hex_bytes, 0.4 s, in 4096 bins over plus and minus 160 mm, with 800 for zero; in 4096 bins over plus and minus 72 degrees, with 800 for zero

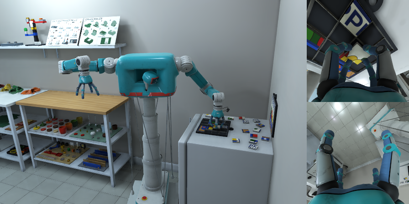R -450 422 1508, 0 100 0, 99 0 -14, 126, tips 0 -73 123, 72 0 123, 0 72 123, -72 0 123. L 427 718 1575, 0 100 -1, 92 -1 -38, 40, tips 0 25 123, 27 0 123, 0 -29 123, -27 0 123. Base. Camera 756, -1 31 95, 100 4 0

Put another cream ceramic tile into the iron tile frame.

80080080080080080000080080080080080080080080080080080080080B801817800800800CD0800800800800800800800800800800800800800800800
